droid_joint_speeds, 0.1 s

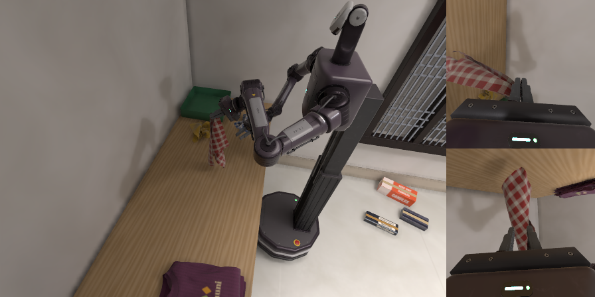R joints 22 51 -84 105 25 2 40, 437 -29 240, 65 72 -25, -74 67 0, 26. L joints 69 42 -64 121 -85 -59 62, 560 123 476, 82 -1 -58, 58 0 82, 2. Torso joints 938. Base. Camera 347 992 1145, 13 -70 -70, -98 -20 2

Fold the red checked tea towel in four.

[-0.12, -0.31, 0.01, 0.22, 0.29, -0.50, -0.33, 0.76, 0.00, 0.00, 0.00, 0.00, -0.01, 0.00, 0.01, 1.00, -0.001, 0.000, 0.000, 0.00]
